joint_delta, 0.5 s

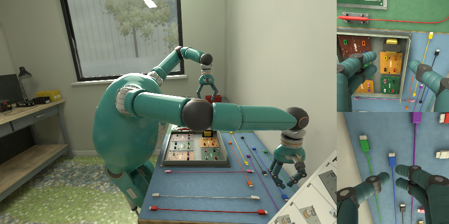R joints 92 63 -77 61 -84 81 20, 609 -366 58, 0 2 -100, -100 3 0, 8, tips 0 -13 143, 12 12 145, -12 11 145. L joints 144 79 -111 121 -60 74 60, 397 191 237, -1 -7 -100, 100 -1 -1, 50, tips 0 34 146, 12 -33 147, -12 -33 147. Torso joints 438. Base. Camera 305 -937 501, -13 95 -28, 99 11 -8

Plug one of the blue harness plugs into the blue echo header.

R489484499470497488482512t500494503i500506502m500507502 L500500500500500500500501t500500500i500500500m500500500 B500500500
